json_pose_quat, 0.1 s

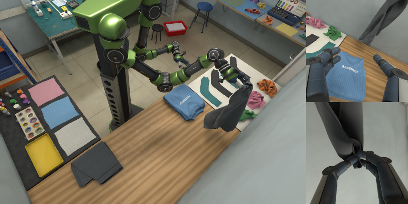R 775 -63 1482, 92 10 -38, -11 99 0, 0, tips 0 -8 143, 12 9 145, -12 9 146. L 428 262 1139, 85 -39 -34, -29 -90 32, 79, tips 0 49 145, 12 -47 146, -12 -47 146. Base. Camera 479 -795 2160, -15 52 -84, 92 38 7
{"right": {"position": [0.775, -0.063, 1.482], "rotation": [0.556, -0.044, 0.829, 0.030], "gripper": 0.000, "thumb": [0.000, -0.008, 0.143], "index": [0.012, 0.009, 0.145], "middle": [-0.012, 0.009, 0.146]}, "left": {"position": [0.428, 0.262, 1.139], "rotation": [0.219, 0.818, -0.034, 0.530], "gripper": 0.079, "thumb": [0.000, 0.049, 0.145], "index": [0.012, -0.047, 0.146], "middle": [-0.012, -0.047, 0.146]}, "base": [0.000, 0.000, 0.000]}

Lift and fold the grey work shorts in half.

{"right": {"rotation": [0.557, -0.044, 0.829, 0.030], "thumb": [0.000, 0.010, 0.134], "index": [0.012, -0.005, 0.138], "middle": [-0.012, -0.007, 0.138]}, "left": {"thumb": [0.000, 0.048, 0.145], "index": [0.012, -0.048, 0.146]}}
